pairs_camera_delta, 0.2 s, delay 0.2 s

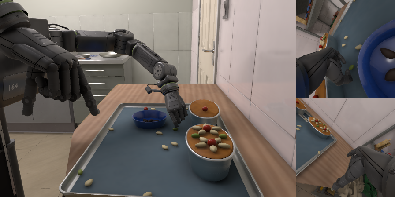R -126 16 340, 3 96 28, 100 -1 -7, 61, tips 12 -11 103, 13 89 104, 5 36 62, -8 33 55, -18 33 50. L 100 95 826, 28 92 27, -1 -28 96, 11, tips 14 -22 91, 15 -56 92, 5 -37 63, -8 -33 55, -17 -33 50. Base. Camera 1273, -2 -96 -28

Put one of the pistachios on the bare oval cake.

R: position x=+0 y=+1 z=+0 grip=-1 thumb thumb_x=+0 thumb_y=+1 thumb_z=+0 index index_x=+0 index_y=-1 index_z=+0 middle middle_x=+0 middle_y=+0 middle_z=+0 little little_x=+0 little_y=+0 little_z=+0 | L: position x=+1 y=+19 z=+6 rotation rx=+0.1 ry=+2.4 rz=+0.8 grip=-8 thumb thumb_x=+0 thumb_y=-5 thumb_z=+0 index index_x=+0 index_y=+6 index_z=+0 middle middle_x=+1 middle_y=+0 middle_z=+0 ring ring_x=+0 ring_y=+0 ring_z=+0 little little_x=+0 little_y=+0 little_z=+0 | base forward=+0 left=+0 turn_left=+0.0
